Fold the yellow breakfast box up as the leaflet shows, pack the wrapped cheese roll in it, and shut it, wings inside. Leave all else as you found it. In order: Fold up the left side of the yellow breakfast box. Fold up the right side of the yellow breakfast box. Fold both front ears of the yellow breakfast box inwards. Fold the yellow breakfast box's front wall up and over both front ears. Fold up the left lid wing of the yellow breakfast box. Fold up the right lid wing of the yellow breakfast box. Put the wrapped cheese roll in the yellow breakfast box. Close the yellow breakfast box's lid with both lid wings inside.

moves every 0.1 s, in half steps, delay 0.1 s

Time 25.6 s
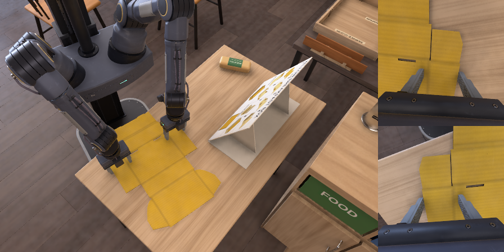C558 R428772377505600503584494554071e395642391 L482772412495600497584505555071e487643448

R474498515 L487496509
R480492500 L503492508500502502500
R485468494502500500500 L511468509
R490446497502496500491 L509444509500504500500
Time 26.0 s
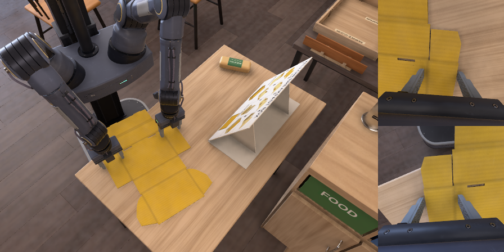C558 R422771379506600503585494552070e390639392 L480771414495600497585506552070e487640451

R500454500500472500500 L504454504498528500500
R508476501498446502486 L502476498500554498500e526500525
R514486499496426502500 L507484493500574496500e530510519
R516484500496412502494 L507482493498588496500e528510517
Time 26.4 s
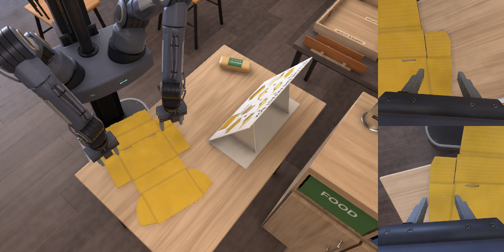C558 R423763378504600503567495574056e385636392 L481762414496600498596505526070e491638457

R516482500496410502500 L505482492498592496500
R516482500496408502494 L505482492500592496500
R516484502496406500500 L505482492500592496500
R518484500496410500500 L505482492498590496500
